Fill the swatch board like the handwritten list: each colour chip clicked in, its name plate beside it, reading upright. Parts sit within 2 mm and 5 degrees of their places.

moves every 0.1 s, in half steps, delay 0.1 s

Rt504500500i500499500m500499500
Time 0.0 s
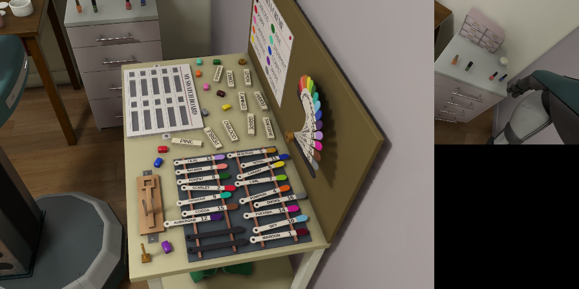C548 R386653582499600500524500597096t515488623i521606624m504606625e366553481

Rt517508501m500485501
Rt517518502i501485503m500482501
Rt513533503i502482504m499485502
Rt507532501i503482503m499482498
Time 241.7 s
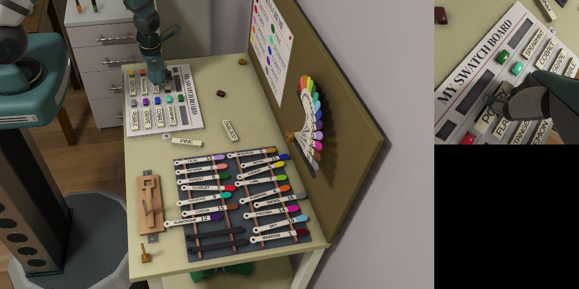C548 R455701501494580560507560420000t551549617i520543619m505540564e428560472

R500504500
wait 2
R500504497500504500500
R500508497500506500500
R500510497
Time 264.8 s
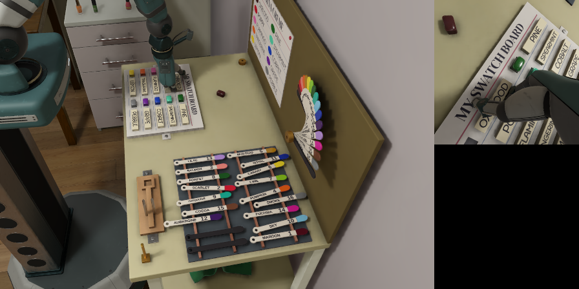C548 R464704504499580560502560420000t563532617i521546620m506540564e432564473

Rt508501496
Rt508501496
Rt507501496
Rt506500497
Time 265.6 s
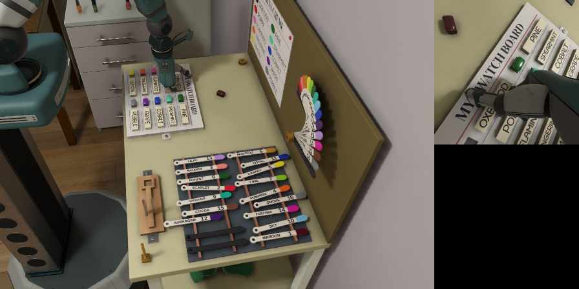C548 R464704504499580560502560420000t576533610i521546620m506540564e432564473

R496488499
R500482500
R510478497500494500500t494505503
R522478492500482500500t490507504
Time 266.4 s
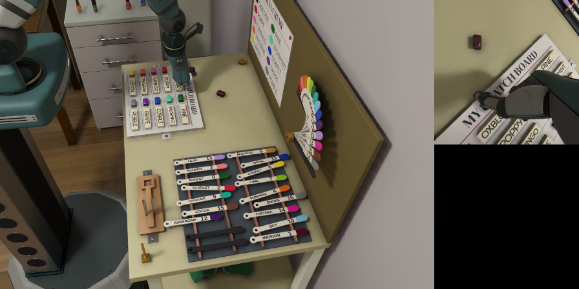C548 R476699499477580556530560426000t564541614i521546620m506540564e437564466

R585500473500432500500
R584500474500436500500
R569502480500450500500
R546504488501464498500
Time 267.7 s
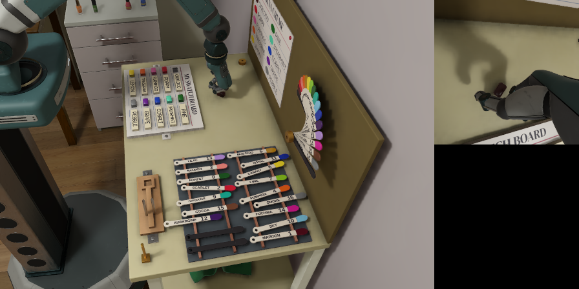C548 R498700490452580537563560451000t563541614i521546620m506540564e449575460

R528504481t500501500
R521506486
R511516493
R502524497t500499500
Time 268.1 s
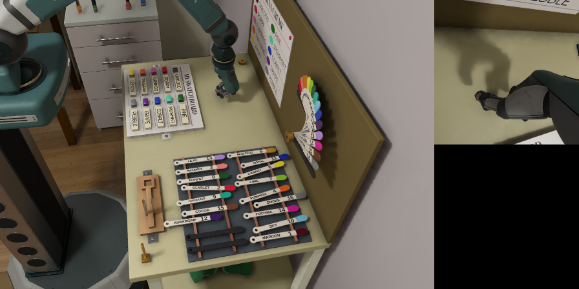C548 R502702487452580537563560451000t563542614i521546620m506540564e451578459

R500522500
R500516500
R500508500t500501500
Rt500501500
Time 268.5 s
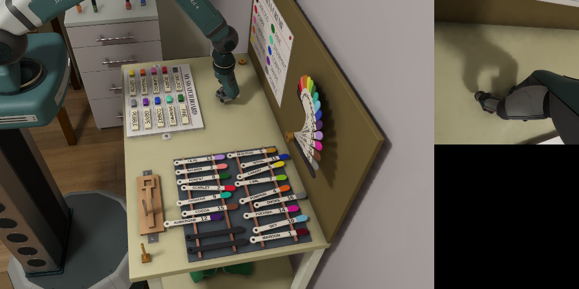C548 R502706487452580537563560451000t563541614i521546620m506540564e452580459

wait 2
Rt492507501
Rt491509500
Rt491509500
Rt492507500
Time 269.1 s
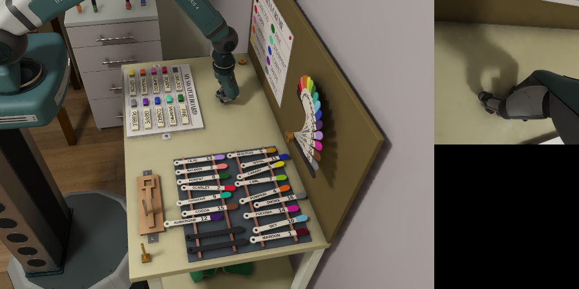C548 R502706487452580537563560451000t557547615i521546620m506540564e452580459

Rt492505500
Rt493503501
Rt493503501
Rt493503501
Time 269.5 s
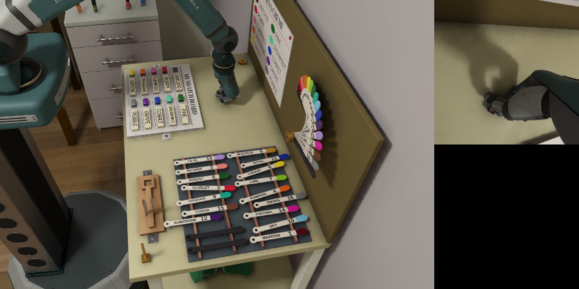C548 R502706487452580537563560451000t550552615i521546620m506540564e452580459

Rt493502501
Rt493500502
Rt494499502
hold
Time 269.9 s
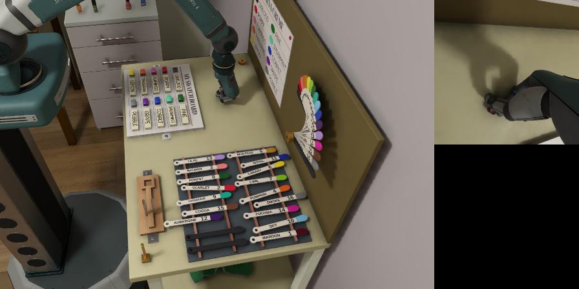C548 R502706487452580537563560451000t550551616i521546620m506540564e452580459

R500500500
R500492500
R499480502500502500500
R489466507500510500500
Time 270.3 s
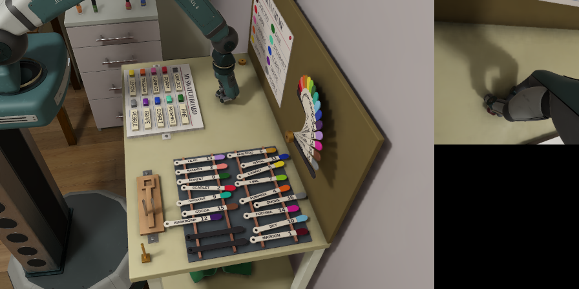C548 R502705487452580537563560451000t550550616i521546620m506540564e452579459

R476460517500520500500
R449466536500538500500
R423476556500556500500
R407486569500566500500
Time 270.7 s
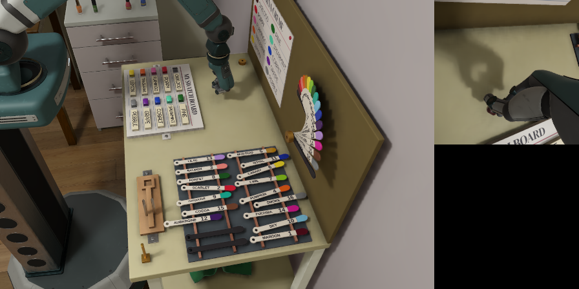C548 R495698493461580546552560439000t550550616i521546620m506540564e444570462

R403496574500570500500
R404500577499568502500
R404500577499562502500
R411500570500544500500
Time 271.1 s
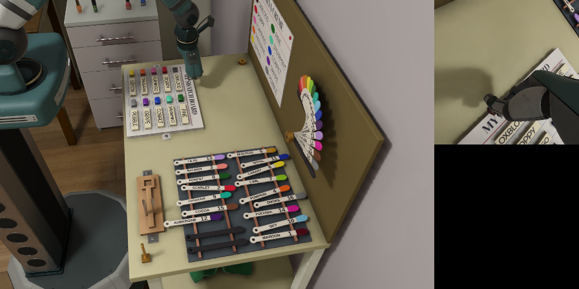C548 R476697509487580559517560422000t550550616i521546620m506540564e432564473

R422502560500526500500
R445512541
R469520524
R488524509500500500500
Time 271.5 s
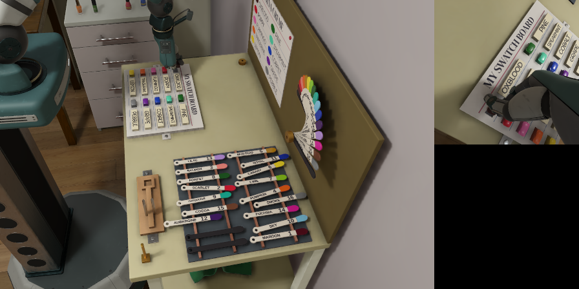C548 R462698521497580560503560420000t550550616i521546620m506540564e426564480

R496522502
hold
R500504500
hold
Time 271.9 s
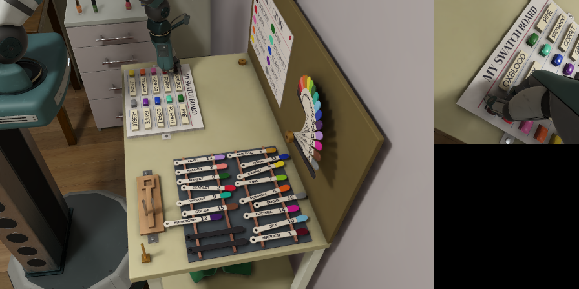C548 R461702521497580560503560420000t550550616i521546620m506540564e427566481

hold
R501504498
R502508497
R502508497
R501506498
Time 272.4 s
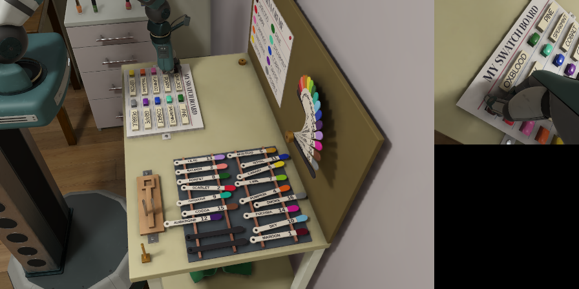C548 R461703521497580560503560420000t550550616i521546620m506540564e428567481

R500506500
R500508500
R502506501
hold
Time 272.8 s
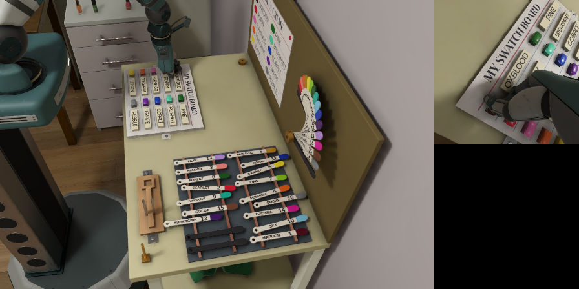C548 R461704521497580560504560420000t550549617i521545619m506540564e428568482

R503502502
hold
hold
R500502500
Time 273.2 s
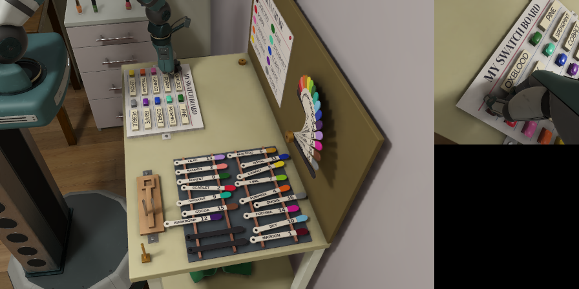C548 R461704521497580560503560420000t550549616i521545619m506540564e428568482

hold
hold
Rt505489502i500501500
Ri500501500
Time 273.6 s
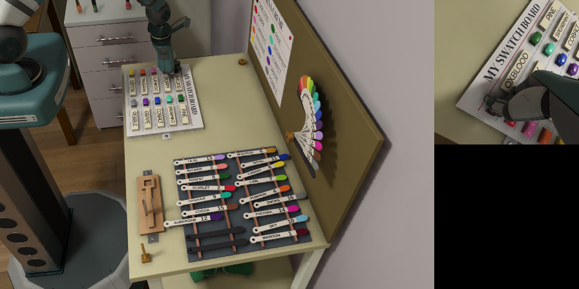C548 R461704521497580560503560420000t551548617i521544619m506540564e428568482

R502502501t503489503i500501500
Rt504489502i500501501m499500501
Rt506492500
Rt507494499
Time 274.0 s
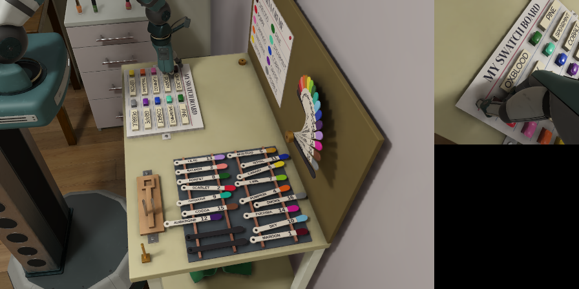C548 R461704521497580560503560420000t557534619i520544619m505540564e428568482

Rt507498498m499501501
Rt507499497
Rt508500496m500501500
Rt508501496m501501500
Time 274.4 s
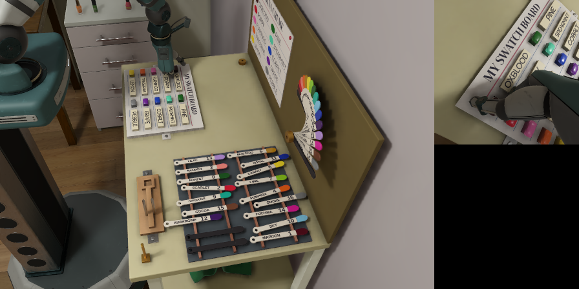C548 R461704521497580560503560420000t565531617i520544619m504540564e428568482

Rt507501496
Rt506501496m501500500
Rm501499501
R497500500m501499501
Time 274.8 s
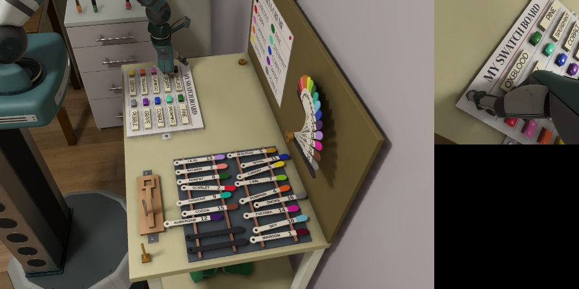C548 R461704521497580560503560420000t574533611i520544619m506540564e428568482

R496496499t501500500m501499501
R497486500m500499500
R500474500t497503502m499500500
R503464500t493506503
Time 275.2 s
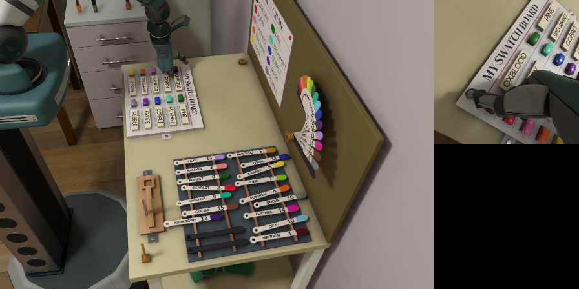C548 R461703521497580560503560420000t575533611i520545619m506539564e428567481

R503458500t491507503
R503462500t492506502
R502468501t495504501
R502482501t497503500
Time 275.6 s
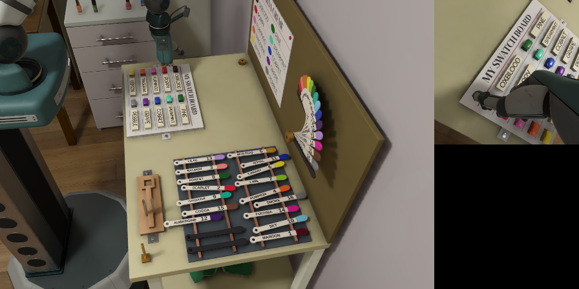C548 R461694521498580560503560420000t565540615i520545619m505540564e424561477

hold
Rt499501500
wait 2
Rt505506496i501510504m500499505
Rt511528482i504548507m500505533
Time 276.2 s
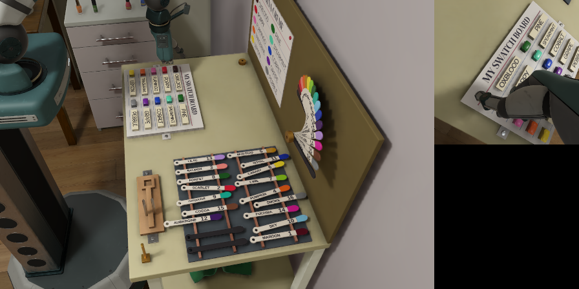C548 R461693521497580560503560420000t563542615i521545619m505540565e424560477

Rt504549467i506578493m499546560
Rt490551466i504575478m498604537
Rt485534476i502549472m499606500
Rt485515492i501523481
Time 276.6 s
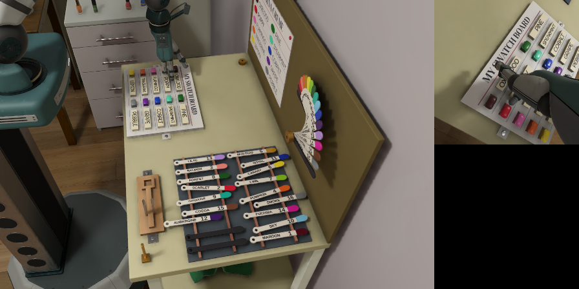C548 R461692522498580561504561421006t566598575i526634607m503604629e423560477

R498510493t492504500i500506494m501539483
Rt498497505i497493507m500526489
Rt497485511i491462525m500493498
R499514489t490472513i491431527m501452482
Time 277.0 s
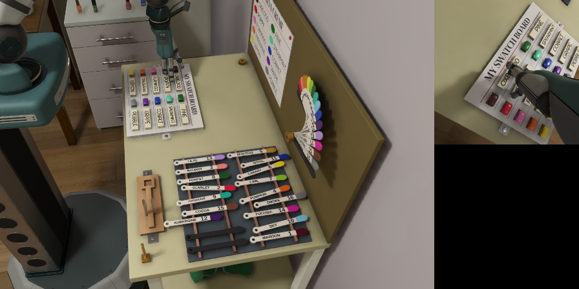C548 R461692522497580560503560420003t558598580i522628611m504604629e423560477

Rt477460507i496419513m501440453
Rt470458495i499447501m502455453
Rt477470492i501475496
Rt487484496i500493498m501497491
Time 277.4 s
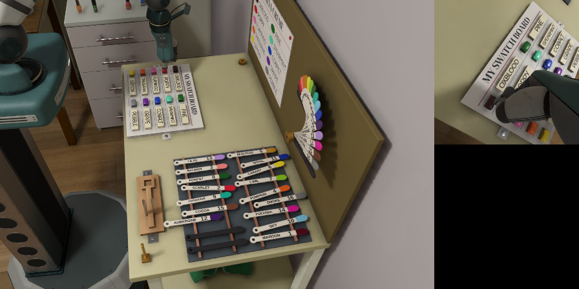C548 R461693521497580560503560420000t528551583i517552626m506544581e424560477

R500500500t495496498m500499494
R498500499t498498499i500497499m500500495
R492500491498504503500i499500500
R485498480492508507500t498498499i500499500
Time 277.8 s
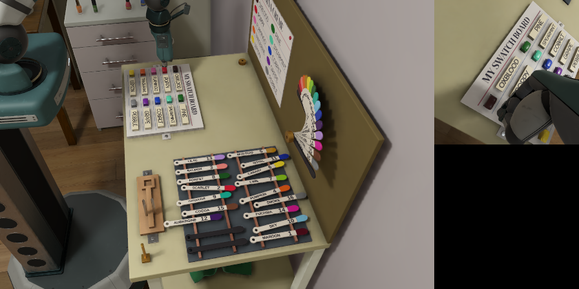C548 R461693520497580560502560420000t522546581i517549625m506544575e424560477

R473498461486516512500
R460500441479522517500
R450500428475528519500
R447502422471530520500
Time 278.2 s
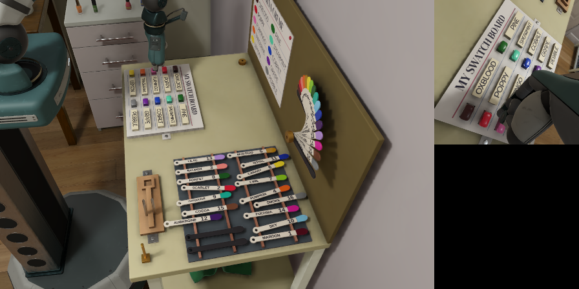C548 R453693509497587549484548414000t521544581i517548625m506544575e423558475

R444502420470530519500
R444504420468530521500
R444506423467530520500
R445508424465528518500
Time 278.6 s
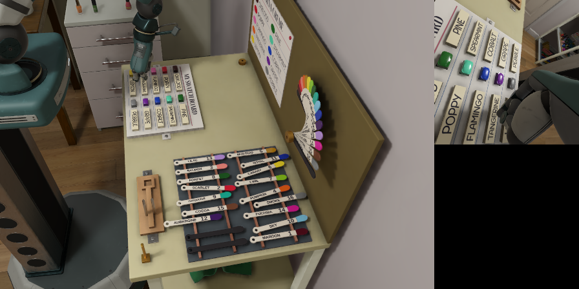C548 R442694493493594532462527412000t521544580i517548625m506544575e423558474

R447508428468526515500
R455508434470524512500
R466508450477518510500
R480506471485510506500
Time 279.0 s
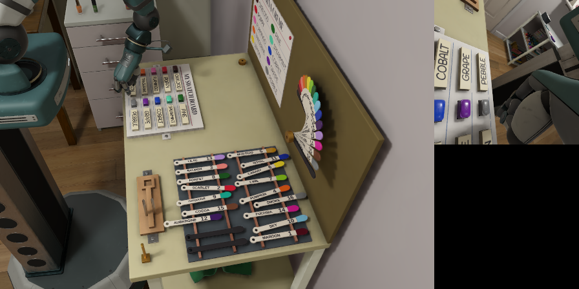C548 R431696477487599511443502418000t521544580i517548625m506544575e427561475

R490502487492504504500
R495500496
hold
R500500500
hold
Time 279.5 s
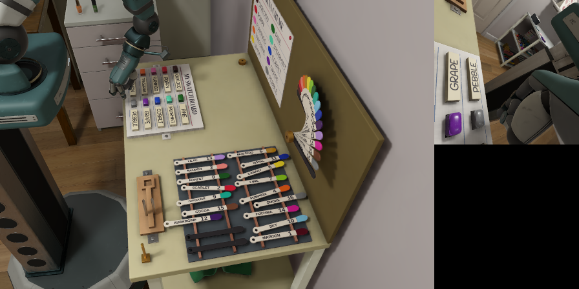C548 R430696475486599508442498419000t521544580i517548625m506544575e428562475

R506502499500502500500
R510504500
R519504502500504500500
R526502505500506500500
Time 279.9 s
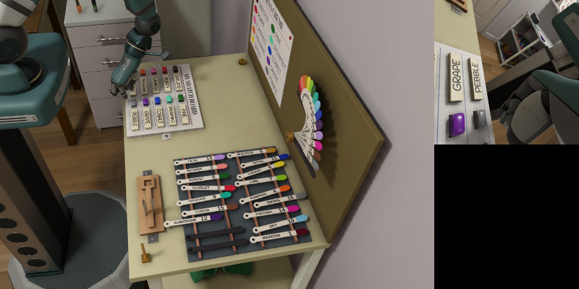C548 R432697475486599508440498420000t521544580i517548625m506544575e429563475

R526506505500506500500
R520512503500504500500
R510514503
R503514502
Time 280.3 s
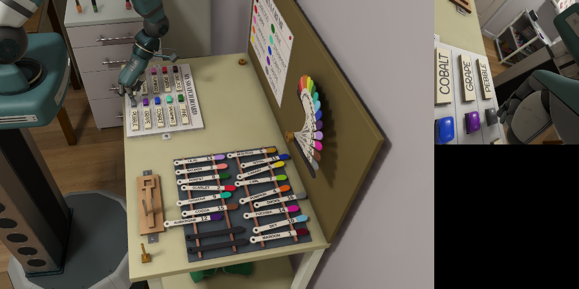C548 R436699476486599509438498422000t521544580i517548625m506544575e432565475

R500518500
R500520500
R500524500
R502530501i499502501
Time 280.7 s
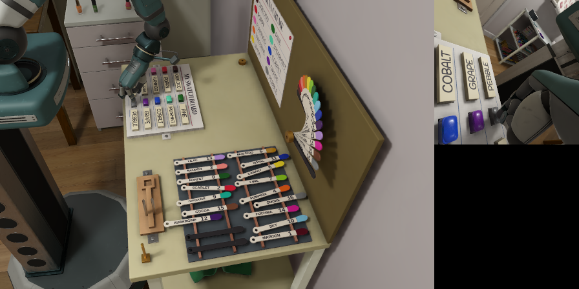C548 R436700476486599508438497422000t521544580i518546624m506544575e433567475

R503530502501500498500i499504501
hold
Ri499504501
hold
R505526504
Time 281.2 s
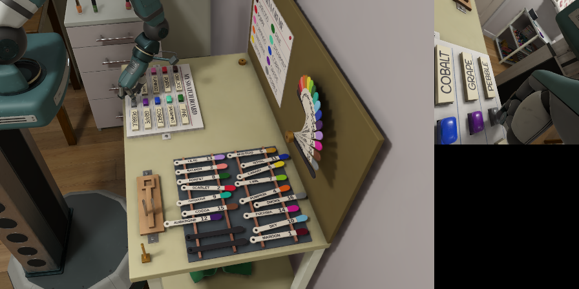C548 R436701476486599508437498422000t521543581i518543623m506544575e433567476

R506512505i499505502
R508496503i499506502
R510484503502500501500i499507502
R516476500502502501500
